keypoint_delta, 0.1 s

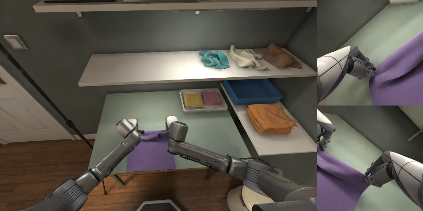R 63 740 437, -1 100 9, -10 -9 99, 0, tips 17 42 134, 25 58 136, 6 57 135, -11 52 131. L -152 803 452, 0 100 -6, 0 -6 -100, 0, tips 17 -42 136, 26 -56 136, 7 -57 137, -11 -51 131. Base. Camera 1623, 0 76 65, 100 0 0

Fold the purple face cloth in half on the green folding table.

R500501502t501512496i498490497m500497499r500500500 L498500500500500502500500502t502481494i497511496m500506497r500500500 B500500500
